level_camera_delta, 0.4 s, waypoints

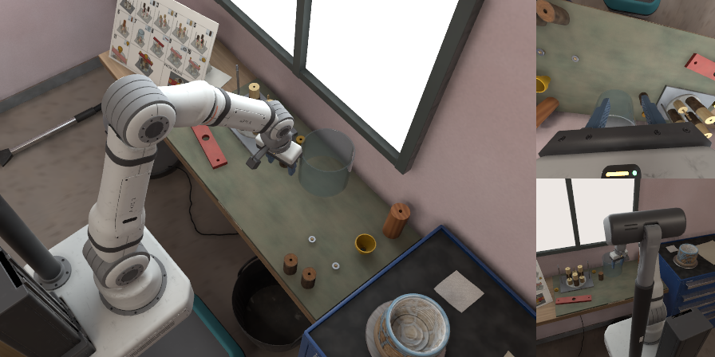R 41 1086 751, 10 98 14, -80 0 60, 56. Base. Camera 1285, 0 84 55, 100 0 0

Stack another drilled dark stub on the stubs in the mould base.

R533543361492547509500
